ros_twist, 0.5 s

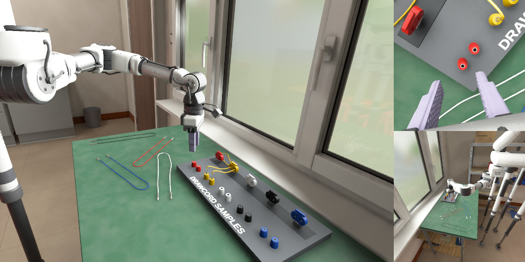R 687 13 104, 2 -1 -100, -68 -73 -1, 44. Base. Camera 323 -627 452, 47 80 -37, 87 -49 3

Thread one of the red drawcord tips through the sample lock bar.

twist: {linear: {x: 0.028, y: 0.233, z: 0.002}, angular: {x: 0.01, y: 0.04, z: -1.34}}
gripper: {position: 0.044}
cmd_vel: {linear: {x: 0.000, y: 0.000}, angular: {z: 0.000}}
